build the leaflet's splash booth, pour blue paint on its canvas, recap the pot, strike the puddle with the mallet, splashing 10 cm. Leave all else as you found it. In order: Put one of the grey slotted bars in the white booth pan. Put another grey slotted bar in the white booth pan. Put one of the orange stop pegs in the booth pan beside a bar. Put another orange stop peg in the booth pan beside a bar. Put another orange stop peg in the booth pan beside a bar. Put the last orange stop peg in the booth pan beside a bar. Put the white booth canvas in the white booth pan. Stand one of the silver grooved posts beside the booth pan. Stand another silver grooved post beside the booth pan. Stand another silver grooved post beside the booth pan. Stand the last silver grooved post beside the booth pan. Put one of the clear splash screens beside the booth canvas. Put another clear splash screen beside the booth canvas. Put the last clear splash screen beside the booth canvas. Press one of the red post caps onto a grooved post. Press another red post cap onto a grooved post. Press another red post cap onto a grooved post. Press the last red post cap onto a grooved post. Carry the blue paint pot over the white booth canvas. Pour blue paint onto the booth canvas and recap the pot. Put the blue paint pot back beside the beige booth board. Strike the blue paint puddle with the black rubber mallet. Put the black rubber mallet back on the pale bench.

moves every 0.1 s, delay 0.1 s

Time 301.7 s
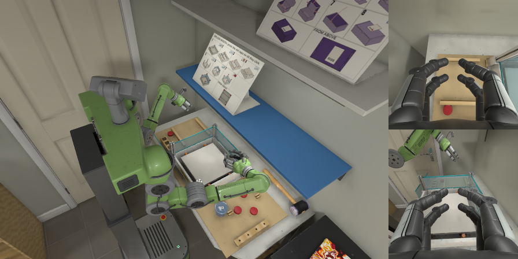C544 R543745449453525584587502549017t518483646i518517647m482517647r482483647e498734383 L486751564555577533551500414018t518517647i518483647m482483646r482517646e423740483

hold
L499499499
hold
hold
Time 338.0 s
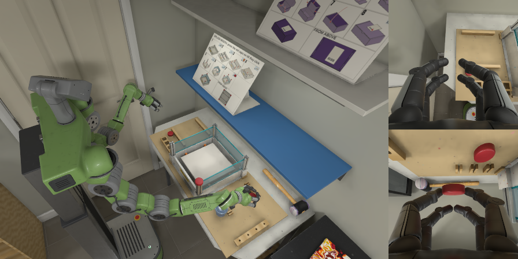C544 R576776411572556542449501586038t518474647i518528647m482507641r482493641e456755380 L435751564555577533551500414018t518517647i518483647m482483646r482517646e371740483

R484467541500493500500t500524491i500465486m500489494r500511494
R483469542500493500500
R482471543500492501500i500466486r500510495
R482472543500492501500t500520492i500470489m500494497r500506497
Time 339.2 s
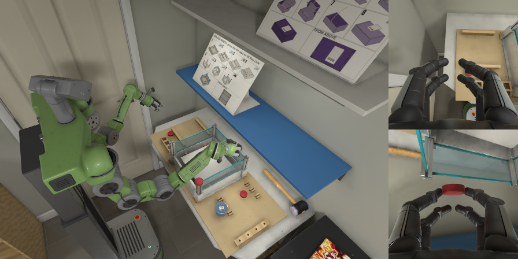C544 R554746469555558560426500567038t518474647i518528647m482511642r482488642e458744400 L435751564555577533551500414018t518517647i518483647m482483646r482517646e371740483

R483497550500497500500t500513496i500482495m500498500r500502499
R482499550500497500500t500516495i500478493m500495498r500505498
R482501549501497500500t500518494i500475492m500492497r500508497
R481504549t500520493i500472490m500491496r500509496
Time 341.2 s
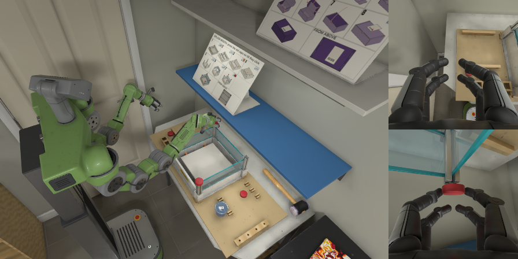C544 R532753531550557566421499561038t518474647i518528647m482512643r482488643e453732430 L435751565555577533551500414018t518517647i518483647m482483646r482517646e371740483

hold
R502502498501500499500
R503505498
R502506498500500499500
R500503498
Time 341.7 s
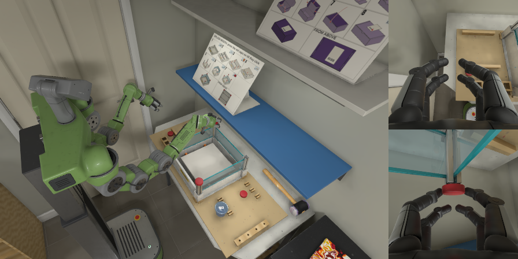C544 R533754531550556566421499561038t518474647i518528647m482511643r482488643e453733430 L435751565555577533551500414018t518517647i518483647m482483646r482517646e371740483

R499503497
R498502496
R499503497
R500504498t500513496i500481494m500498499r500502499
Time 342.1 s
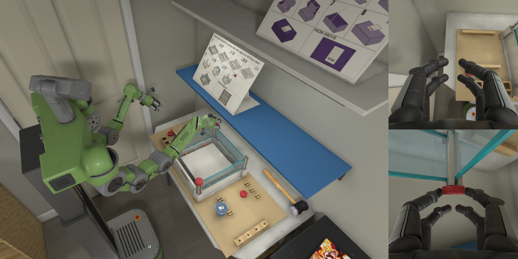C544 R533755530551555566421500561038t518474647i518528647m482511643r482488643e453734429 L435751565555577533551500414018t518517647i518483647m482483646r482517646e371740483

R500504499t500515495i500478493m500495498r500505498
Rt500512497i500483495m500499500r500499500
Rm500501501r500498501
hold
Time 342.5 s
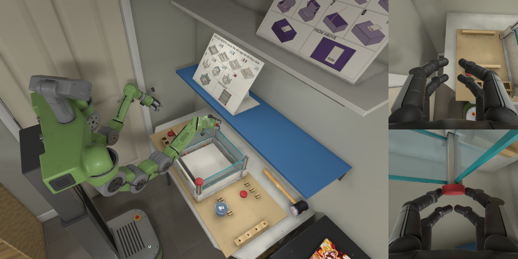C544 R533757530551556566421500561038t518474646i518528647m482509641r482491642e453734429 L435751565555577533551500414018t518517647i518483647m482483646r482517646e371740483

Rt500509497i500487497r500499500
Rt500503499i500496499m500499499r500501499
Rt500499500i500501500m500499499
Rt500499500i500501500m500500499r500499500
Rt500498500i500502500m500502500r500498500
Rt500498500i500502500m500503500r500497500
Rt500495500i500505500m500509502r500491502
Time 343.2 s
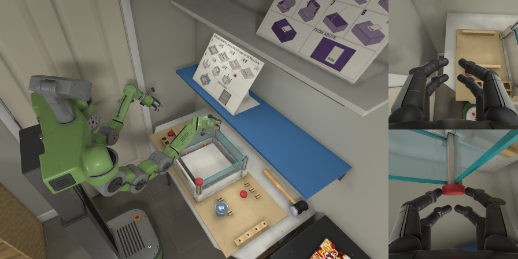C544 R533757530551556566421500561042t518472647i518530647m482510642r482488642e453734429 L435751565555577533551500414018t518517647i518483647m482483646r482517646e371740483

Rt500493500i500507500m500518504r500483504
Rt500496500i500505500m500519504r500483504
Ri500501500m500515503r500487503
Ri500498500r500492501
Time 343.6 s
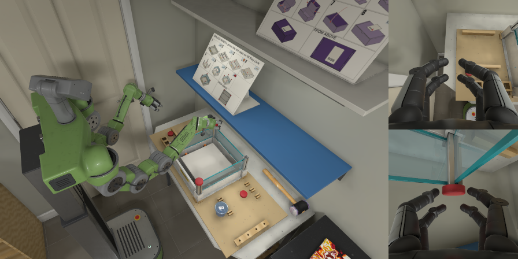C544 R533757530551556566421500561054t518466647i518536647m482525645r482474645e453734429 L435751565555577533551500414018t518517647i518483647m482483646r482517646e371740483

hold
R499497498m500502500
R497490500
R493484503
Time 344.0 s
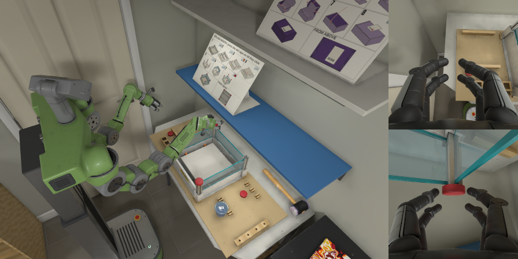C544 R533757530551556566421500561053t518466647i518534647m482533646r482467647e453734429 L435751565555577533551500414018t518517647i518483647m482483646r482517646e371740483

R485487510
R479496515
R484507510
R493514504
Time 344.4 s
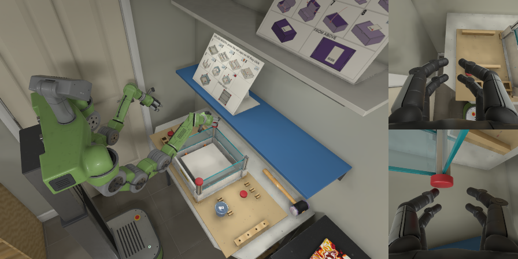C544 R527753534551556566421500561052t518466647i518534647m482534646r482466647e451732432 L435751564555577533551500414018t518517647i518483647m482483646r482517646e371740483

R498518499
R499523498
R500523498t502502500
hold
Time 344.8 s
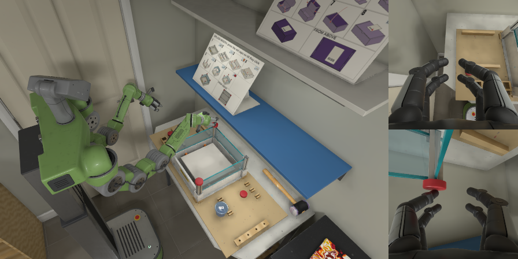C544 R526755536552554566421501561054t516465646i518534647m482534646r482466647e450734432 L434750564555576533551500414018t518517647i518483647m482483646r482517646e371740483

hold
Rt504502500
R500518499
R500507498t505503501
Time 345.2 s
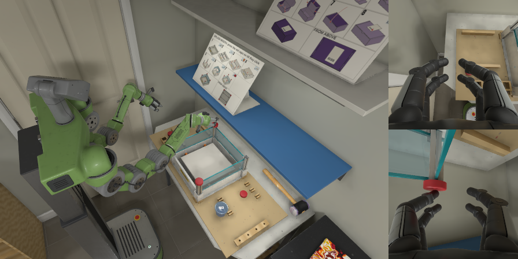C544 R526755536553553566421503561053t515465646i518534647m482534646r482466647e449734432 L434751564555576533551500414018t518517647i518483647m482483646r482517646e371741483

R500493497t505501501i500502500m500502500r500498500
R503478489499500503500t505500501
R506467478498500501500t504499500m500502500r500498500
R510471462498501500500t500498500
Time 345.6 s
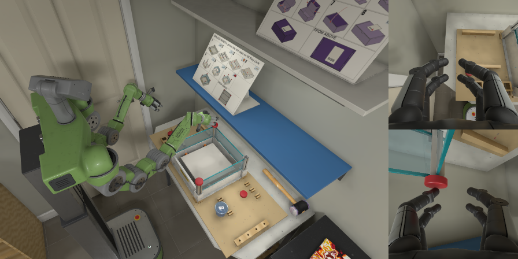C544 R526752534552556565421502561053t520466647i518535647m482535646r482465646e450732432 L435751565555577533551500414018t518517647i518483647m482483646r482517646e371741483

R513485450498501499500t498498500e505514478
R516496445498501499500t497499500e504519473
R517502446498500499500e504517472
R518504447498500499500e502514473
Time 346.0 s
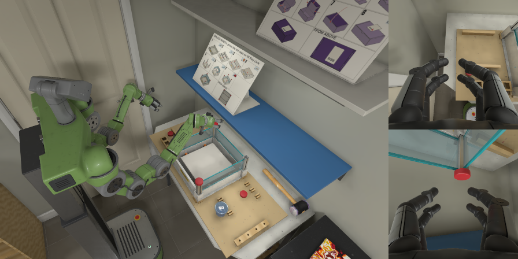C544 R531744516553557562422505562056t519464647i518536647m482536646r482465646e451738423 L435751564555577533551500414018t518517647i518483647m482483646r482517646e371741483

R518505447498500500500e503513473
R518505446498500501500e505510475
R518504446498499502500e506507475
R519503446498498502500e510503476
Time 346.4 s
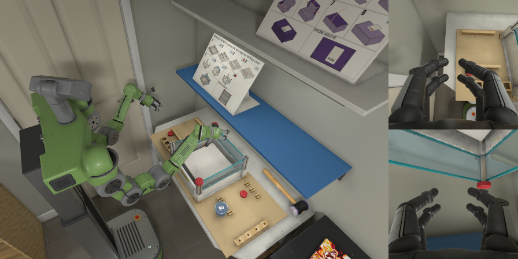C544 R539746494553559561422507562056t519464647i518536647m482536646r482464646e452743411 L435751565555577533551500414018t518517647i518483647m482483646r482517646e371741483

R520503446497498503500e512501478
R520504447497499504500
R520503448498499505500
R520504448498499505500
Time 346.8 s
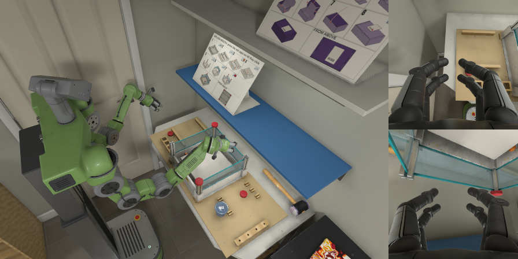C544 R547748472549563560420505560056t519464647i518536647m482536646r482464646e456744401 L435751564555577533551500414018t518517647i518483647m482483646r482517646e371741483

R519504448498500504500
R518509449497500504500
R518514451497501504500
R518522455497501504500
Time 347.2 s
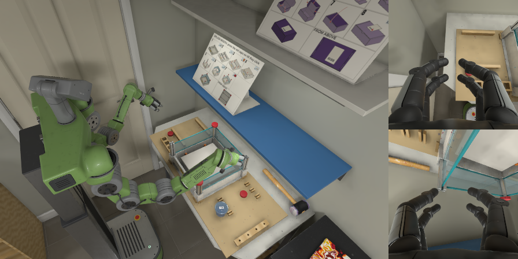C544 R555751450544568558419502559056t519464647i518536647m482536646r482464646e462742392 L435751564555577533551500414018t518517647i518483647m482483646r482517646e371741483

R517530460498501503500
R515538467498501502500
R513543474498502502500
R512548480498502502500
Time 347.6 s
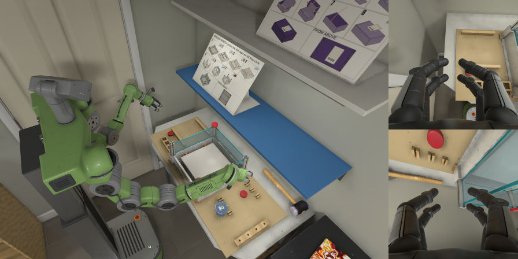C544 R563764433541572556420500560056t519464647i518536647m482536646r482464646e465743386 L435751564555577533551500414018t518517647i518483647m482483646r482517646e371741483

R511549484498501501500
R509543488
R506533492499501500500
R503518495
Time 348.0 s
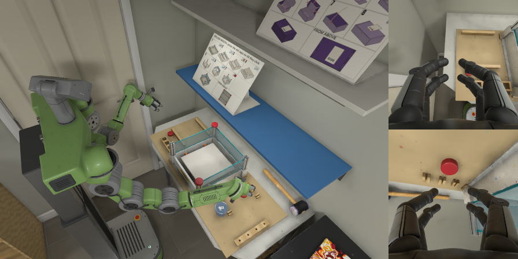C544 R568784425540574554420499560056t519464647i518536647m482536646r482464646e467746383 L435751564555577533551500414018t518517647i518483647m482483646r482517646e371741483

R500505498
hold
hold
hold
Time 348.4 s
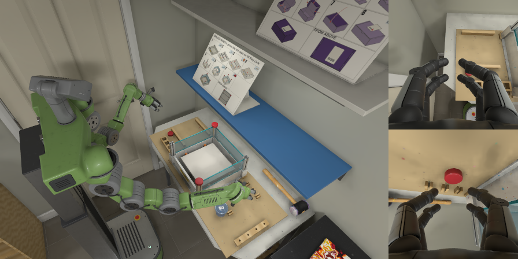C544 R569789424540575553421499561056t519464647i518536647m482536646r482464646e467746383 L435751564555577533551500414018t518517647i518483647m482483646r482517646e371741483

R499500500
hold
R498500501
hold
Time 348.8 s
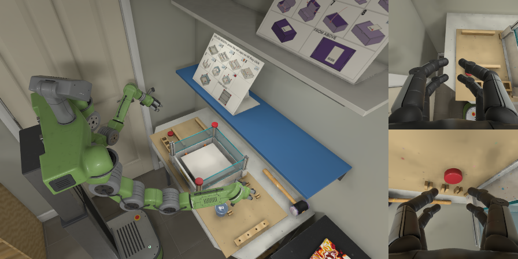C544 R569789424540575553421499561056t519464647i518536647m482536646r482464646e467746383 L435751564555577533551500414018t518517647i518483647m482483646r482517646e371741483

hold
hold
R501510502
R502520505
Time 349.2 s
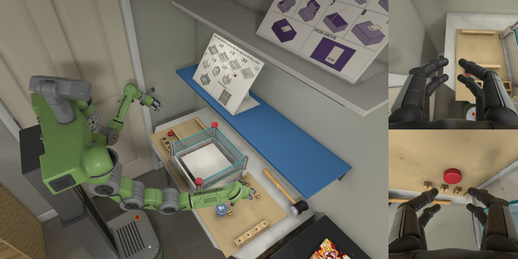C544 R569789424540575553421499561056t519464647i518536647m482536646r482464646e467747383 L435751564555577533551500414018t518517647i518483647m482483646r482517646e371741483

R503524506
R503521506500500499500
R501512504
R499504501
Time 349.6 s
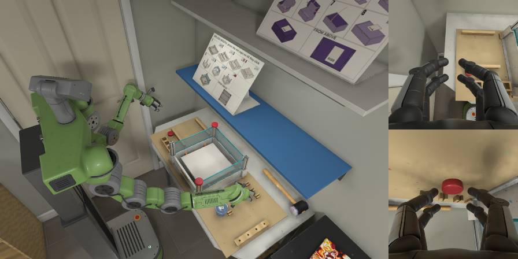C544 R571798427540575553421499561056t519464647i518536647m482536646r482464646e469746384 L435751564555577533551500414018t518517647i518483647m482483646r482517646e371741483

hold
Rt500503499i500497500m500497500r500503500
Rt500509500i500492500m500492500r500508500
Rt500512500i500488500m500488500r500512500
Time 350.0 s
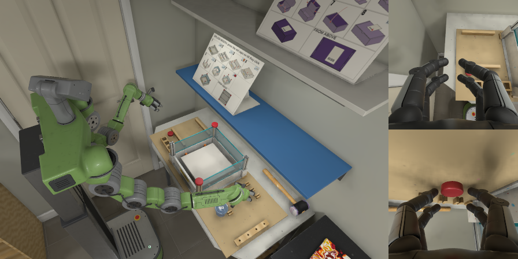C544 R571799427541574553421500561055t518464647i518536647m482535646r482465646e469747384 L435751564555577533551500414018t518517647i518483647m482483646r482517646e371741483

Rt500511500i500488500m500488500r500512500
Rt500506500i500488500m500495500r500505500
Rt500502499i500498499
Rt500510497i500485496m500489497r500511497
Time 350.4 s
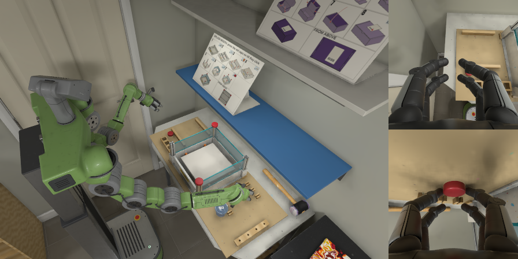C544 R570799427540574553421500561040t518474647i518531647m482523646r482477647e469747384 L435751564555577533551500414018t518517647i518483647m482483646r482517646e371741483

Rt500519493i500473490m500477491r500523491
Rt500524490i500464485m500470486r500530486
Rt500522491i500464486m500479490r500521490
Rt500524491i500463486m500487494
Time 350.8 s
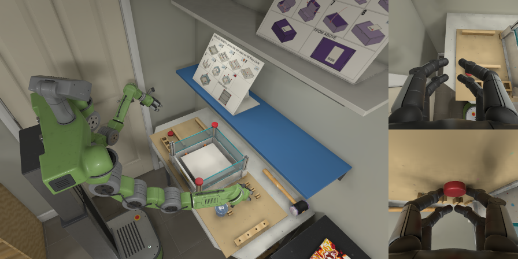C544 R570799427540574553421499561037t518477646i518530646m482506640r482494640e469747384 L435751564555577533551500414018t518517647i518483647m482483646r482517646e371741483

Rm500488495r500512495
Rt500523492i500464487
R499498499t500521492i500466488m500491496r500510496
R499488499t500519493i500469490m500493497r500508497
R500473500t500515495i500475493m500498499r500502499
R500458503t500508498i500485497m500507503r500493503
